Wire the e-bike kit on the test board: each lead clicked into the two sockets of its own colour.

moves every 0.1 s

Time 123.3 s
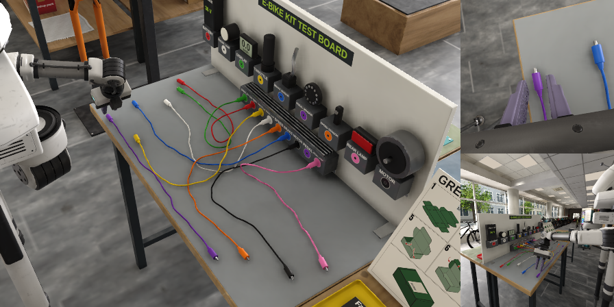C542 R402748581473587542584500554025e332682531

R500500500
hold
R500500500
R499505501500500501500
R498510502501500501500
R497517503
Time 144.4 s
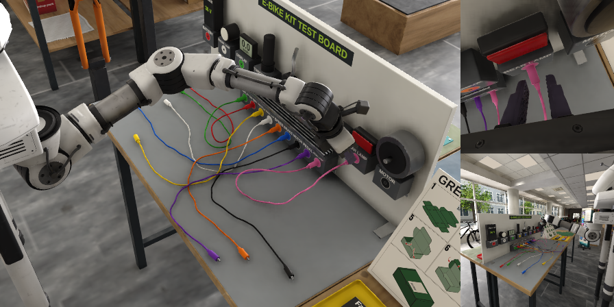C542 R571711484548585520539500408025e462668514

R486489481500520500500e487493514
R485494478500520501500
R485497477499519501500
R485499476499519500500
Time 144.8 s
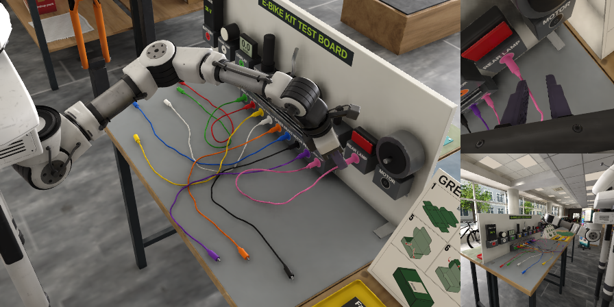C542 R564707475551586505510500400025e458667519

R485500477500519500500
R485501477500520500500
R485502477500520501500e495505508
R485504477500520501500e496506507
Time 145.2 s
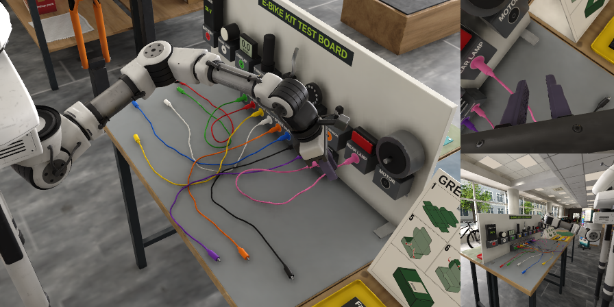C542 R558708465550586491482500402025e455670523

R485505478500519500500e496507507
R485507479499519500500
R485508479499519500500
R485510479500520501500
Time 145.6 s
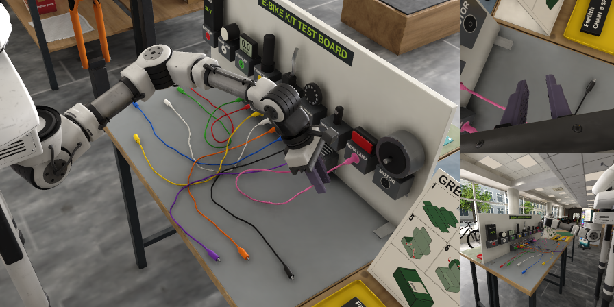C542 R551711457546586478456500410025e454674526

R485512479500520501500
R485513479500520500500
R485514480500519500500e502514502
R485513481500519500500e503511500
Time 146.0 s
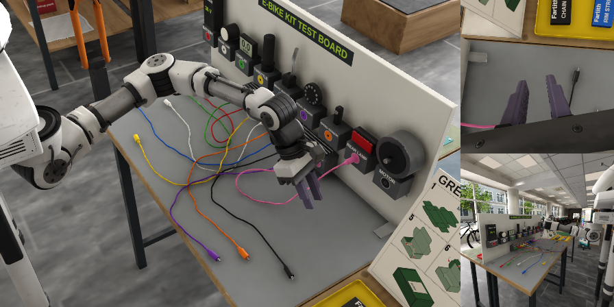C542 R546716449539586468436500423025e455680527

R485515480500519500500
R484519479500520500500
R485525480500518501500
R486532482500515501500
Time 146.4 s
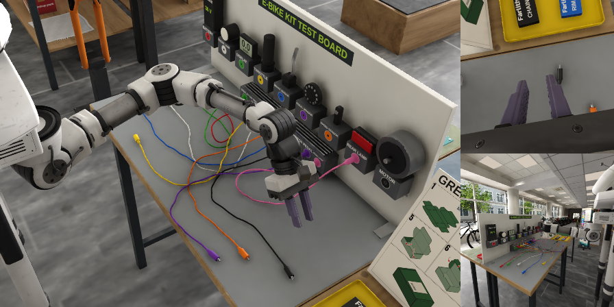C542 R539725441527587458416500445025e457687526

R487536484500511500500e503519499
R489537487500509500500
R491535489500507500500
R491535489500507500500
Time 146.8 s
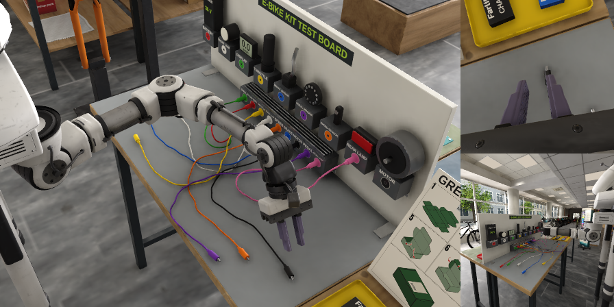C542 R535740435522587455410500456025e458696526

R492530490500506500500
R494522492500504500500e501510498
R497513495500502500500e501504499
R498506498
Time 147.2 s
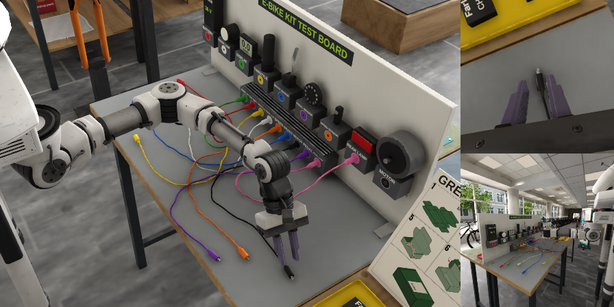C542 R533748433520587454408500461025e459700525

hold
hold
hold
R501505499500501500500
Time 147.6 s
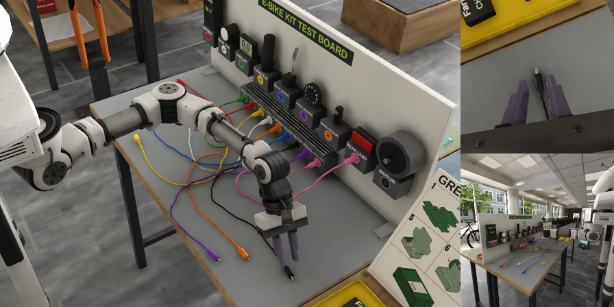C542 R533748433519587454408500461025e459701525

R501511499
R501517498
R501518498
R500516499500501500500
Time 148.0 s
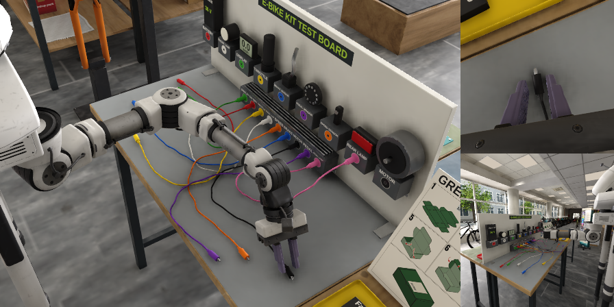C542 R533754432519587454408500462025e459704525

R500512500
R500507500
hold
R500501500
R500500500500500500475
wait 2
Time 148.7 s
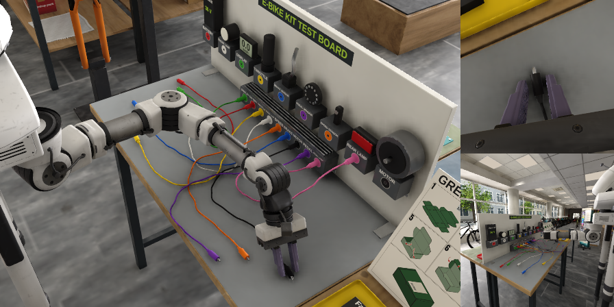C542 R533757432519587454407500463025e459706524

hold
hold
hold
R500499500500499500500
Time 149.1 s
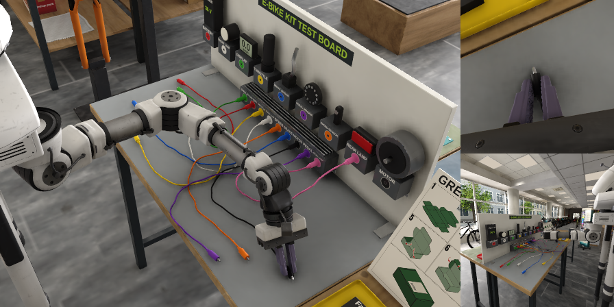C542 R533757432519587454407500463012e459706524

R500494500500498500500e500493501
R501486501500497500500e500489501
R501473501500494500500e499481503
R502462500500491500500e500475502
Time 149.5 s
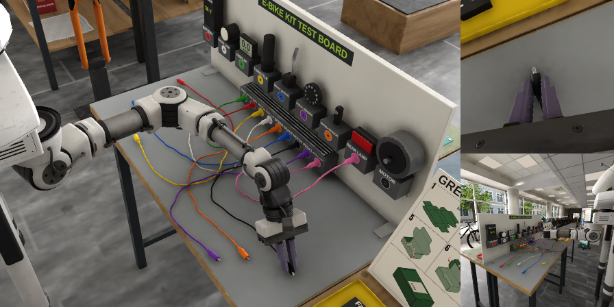C542 R533751432521587455409500458012e459702525

R502455500500489500500e501472499
R504452501500488500500e500470499
R506457503500486500500e500473498
R512461506500483500500e500472497
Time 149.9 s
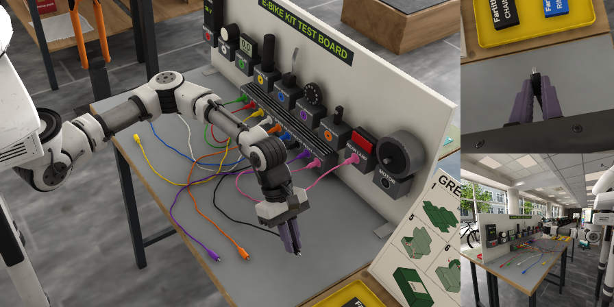C542 R535733432529587459418500443012e459690525

R515472509500481501500e501476495
R518476510500480500500e501477494
R518479511500480500500e501478493
R518480511500480500500
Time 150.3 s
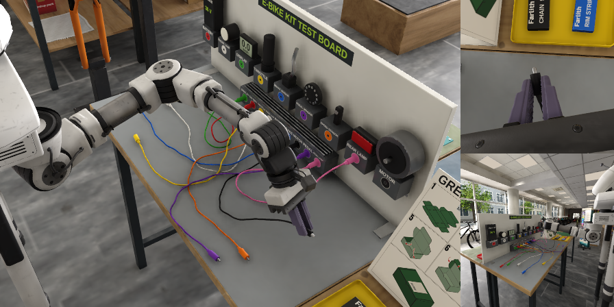C542 R541722436538587468436500423012e459681523

R518481512500480500500
R518482511501480500500
R518482511501480500500
R519483512500480500500e504482487
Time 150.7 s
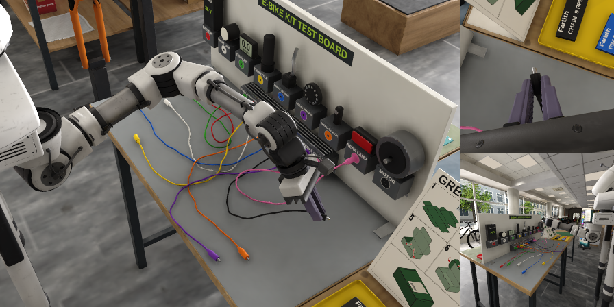C542 R549715441545587480460500408012e460674518

R519485513500481500500e504483486
R520487514500481500500e505485485
R520490513501480500500
R521492514501480499500
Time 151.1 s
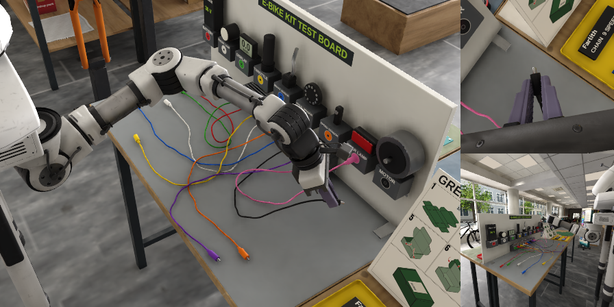C542 R557709446549587493486500401012e463668512

R521495514501480499500
R522498515500480500500
R523501515500480500500e515508480
R523503516500480500500e515511480
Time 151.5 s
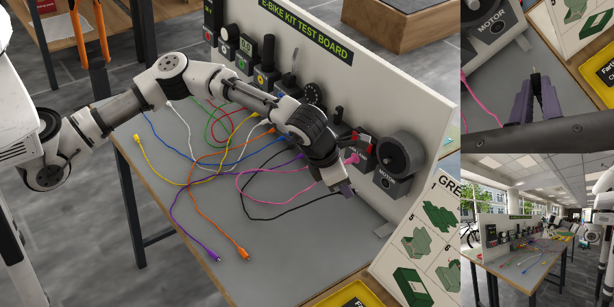C542 R566708452549587507514500401012e467668505

R523507515500480500500
R523509515501481500500
R522515513501481500500
R520519512500483500500
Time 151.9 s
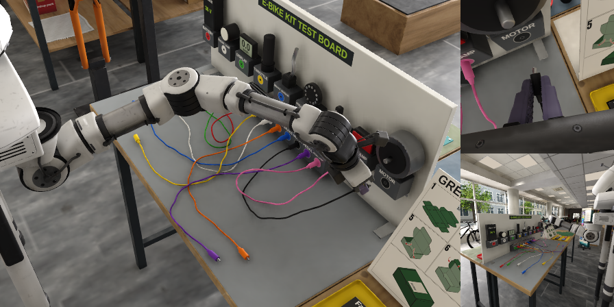C542 R575711457545587521541500409012e473672495

R515517508500487499500
R509512505500491499500
R504506502
R501502501
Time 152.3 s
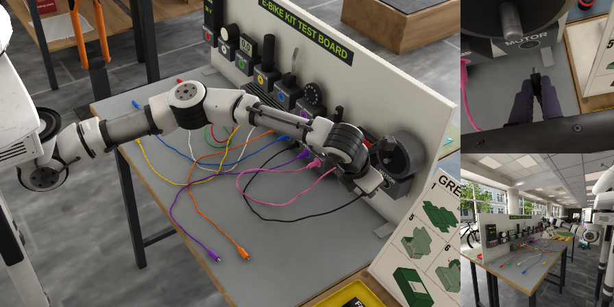C542 R579717460542587526553500415012e476676489

hold
hold
hold
hold
R503500502
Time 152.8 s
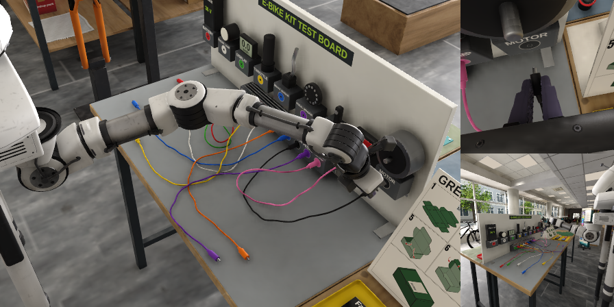C542 R579717460543587526553500415012e476676489

R507500504501500500500
R511500506
R512500507
R511500507
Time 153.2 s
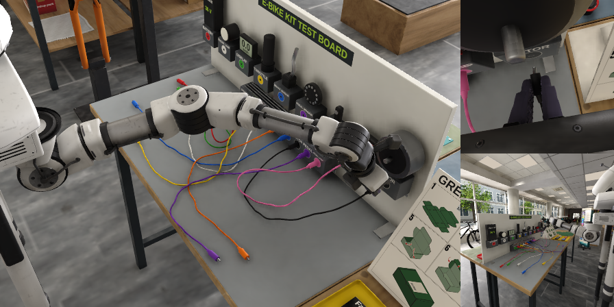C542 R583717462542586527553500415012e477677485

R510500506500500499500
R509500505
R508500504
R507500505501500499500
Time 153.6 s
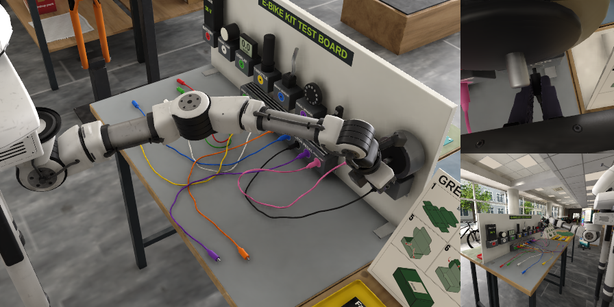C542 R586717464543586527553500415012e478679482

R510501507
R511502507501501497500
R511502507
R509502506501500497500
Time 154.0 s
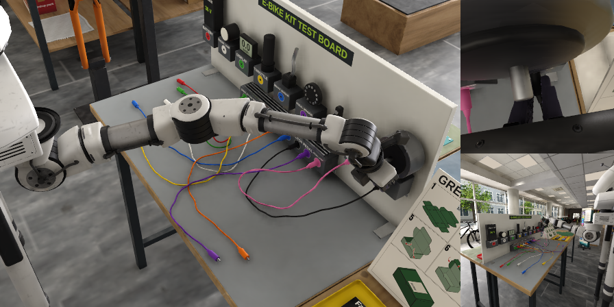C542 R588716465543586527553500415012e479679480

R508501505
R505501503501500498500
R503501502e499496504
R501501500500501499500
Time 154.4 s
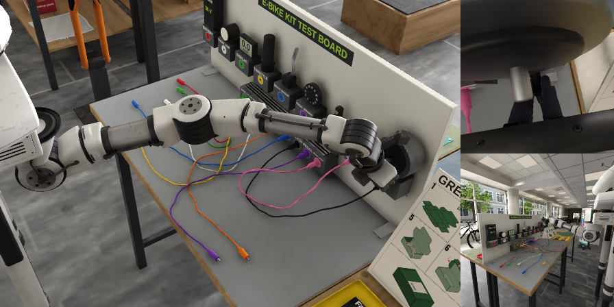C542 R588716465543586528553501415012e479679480

R499501500
R499501499
hold
R499501499500500501500
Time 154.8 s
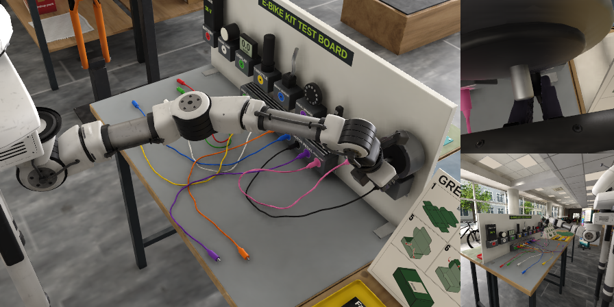C542 R588716465544586527553500415012e478678482

hold
hold
hold
R499501499499500501513
hold
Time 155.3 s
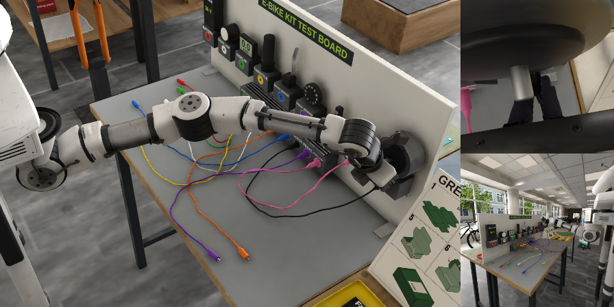C542 R588716465544586527553500415012e478678481

hold
hold
hold
hold
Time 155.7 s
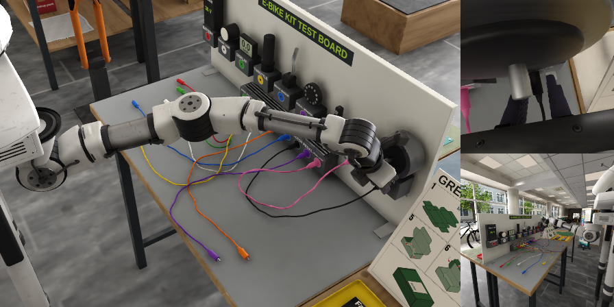C542 R587717465543586527553500415025e478678481

R499497499500501500500
R497493498500503500500
R492487495500507500500
R486480492500512500500
